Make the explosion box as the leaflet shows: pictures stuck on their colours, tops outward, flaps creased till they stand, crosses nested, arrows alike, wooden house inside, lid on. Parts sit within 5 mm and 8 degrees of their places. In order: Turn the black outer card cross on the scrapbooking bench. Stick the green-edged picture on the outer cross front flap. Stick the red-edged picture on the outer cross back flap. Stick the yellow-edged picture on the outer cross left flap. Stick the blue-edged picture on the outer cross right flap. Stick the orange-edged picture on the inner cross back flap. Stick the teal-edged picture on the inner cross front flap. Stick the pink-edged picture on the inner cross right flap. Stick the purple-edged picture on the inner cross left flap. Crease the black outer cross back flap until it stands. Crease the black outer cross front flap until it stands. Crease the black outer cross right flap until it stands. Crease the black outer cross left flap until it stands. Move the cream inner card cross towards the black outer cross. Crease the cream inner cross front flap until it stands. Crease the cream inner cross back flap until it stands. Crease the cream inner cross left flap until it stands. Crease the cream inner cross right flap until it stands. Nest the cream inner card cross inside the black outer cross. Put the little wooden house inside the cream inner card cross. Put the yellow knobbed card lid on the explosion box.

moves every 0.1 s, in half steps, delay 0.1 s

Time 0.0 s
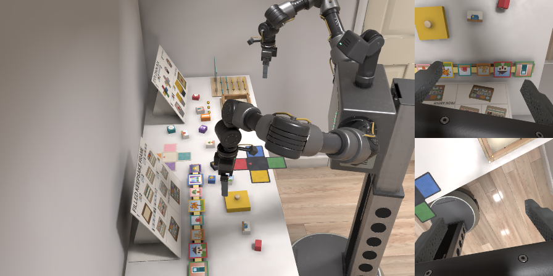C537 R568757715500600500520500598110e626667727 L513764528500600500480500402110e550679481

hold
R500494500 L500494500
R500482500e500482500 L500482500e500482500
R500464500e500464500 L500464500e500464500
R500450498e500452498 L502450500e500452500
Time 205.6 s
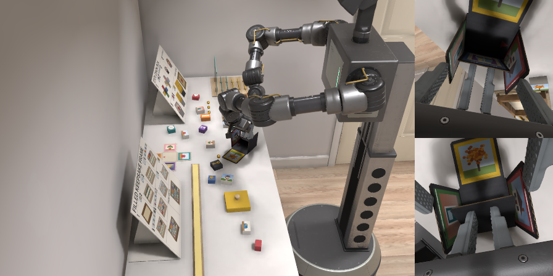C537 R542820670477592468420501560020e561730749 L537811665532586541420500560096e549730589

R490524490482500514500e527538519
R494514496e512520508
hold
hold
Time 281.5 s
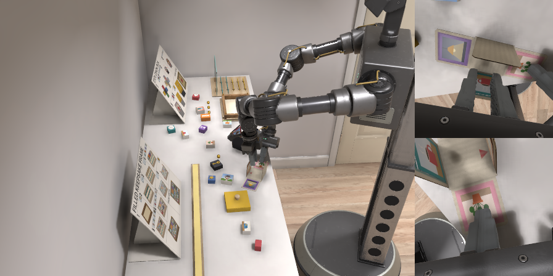C537 R558833636479590461412500547000e597738711 L546816615516599493541500591019e550717570

L477504512
L478502510
R501508502 L489498504
R501496502e495488497 L498486501
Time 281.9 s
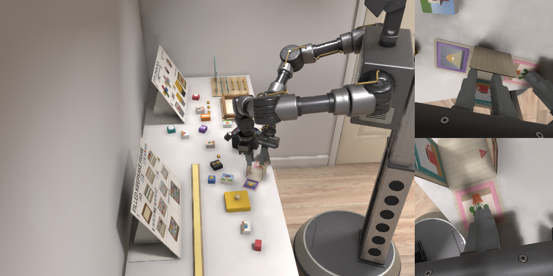C537 R558833636479590461412500547000e597738711 L543817617516599493541500591020e550718573

R501484502 L500474500
R500482500 L500478500
hold
hold
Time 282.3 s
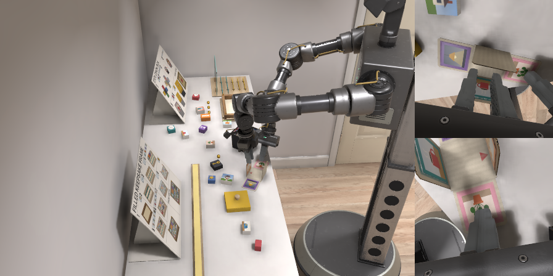C537 R558831636479590461412500547000e596735711 L542814617516599493541500591019e549715572

L500500500
hold
R500490500 L501498496498494501540
R500470500 L499496490497480503540
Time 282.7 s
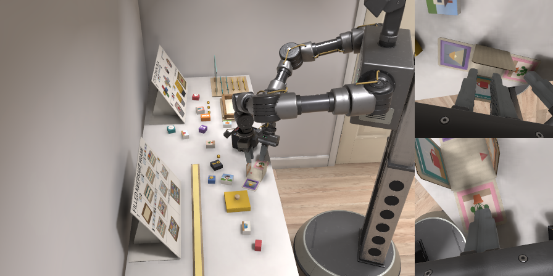C537 R558831636479590461412500547000e596735711 L542813617516599493541500591019e549715572

R501444504 L499494484496464506540
R503420509 L498494475496448508540
R510418535498496501540e500440557 L497494467495434510535e503494453
R519432569494494502540e517446594 L495492461496424512500e503492446
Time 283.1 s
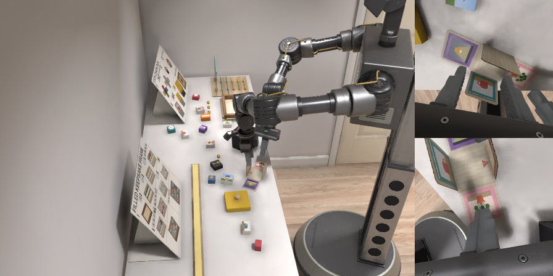C537 R558820637479590461412500547000e594728715 L542812613514599494519504598056e549715567

R525452593491494505540e531464612 L496490463496420512500e507498445
R526470595491494505540e541478609 L498490463496416512500e508504442
R522482577492494503540e536486583 L496490463497416509500
R515490552494494502539 L495492460499418509500
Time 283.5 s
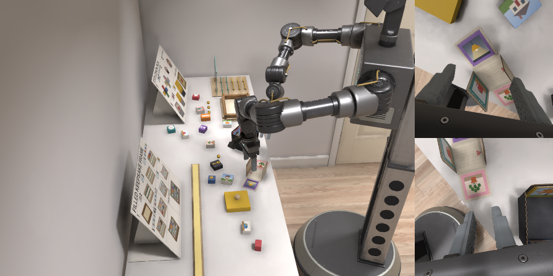C537 R562809654478587456410499544031e600720735 L541811606508600497462506592077e551715556

R508494529 L495494460501424508500
R504498511 L496494463501432508500
L497494473502446506500
L499496484501460504500
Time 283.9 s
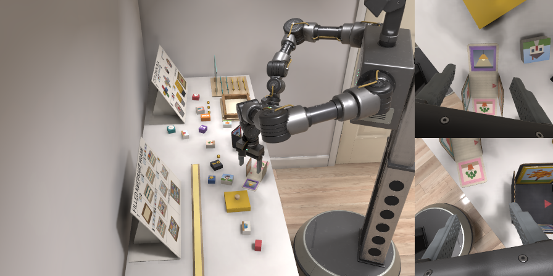C537 R565807661478586453409500541070e604719743 L540809598502600500419502559077e553716545

L499498490501476502500
hold
L500498500500498500500
hold
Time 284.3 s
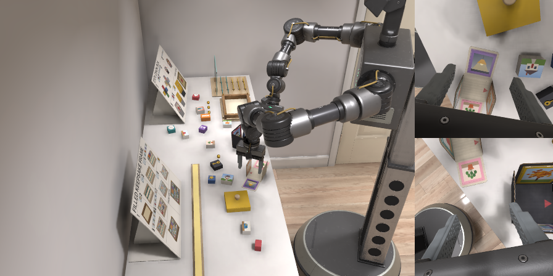C537 R565807661478586453409500541070e604719743 L540808595500600501409500542077e555717541

hold
hold
L500500500
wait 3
L502524499
L502548499498500501500
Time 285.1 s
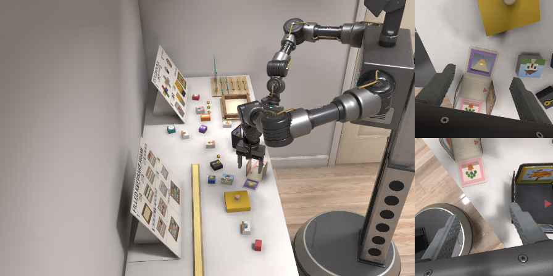C537 R565807661478586453409500541070e604719743 L540808595500600501409500542077e555716541

L502566499
L500572500e501538516
L499572498e503536514
L500566500
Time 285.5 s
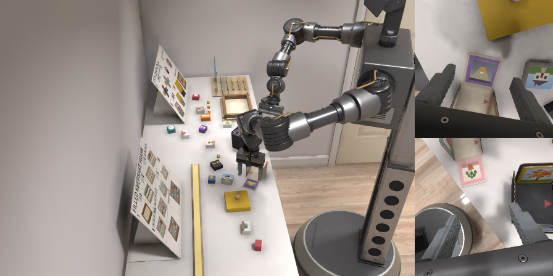C537 R565807661478586453409500542070e604719743 L540821595501600500409501542077e555724544

L502556499
L500546500
L500530500
L501516502
